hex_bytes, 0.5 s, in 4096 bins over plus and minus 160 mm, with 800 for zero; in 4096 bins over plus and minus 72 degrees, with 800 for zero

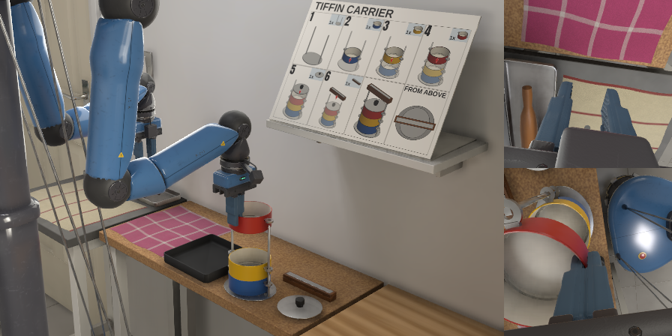R -37 675 1543, 0 100 0, -71 0 -70, 3. L -313 690 2011, 0 100 0, -74 0 -67, 32. Base. Camera 876, 0 34 94, 100 0 0

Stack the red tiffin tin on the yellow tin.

80680BA92800800800FEE800800800800800800A88800800800
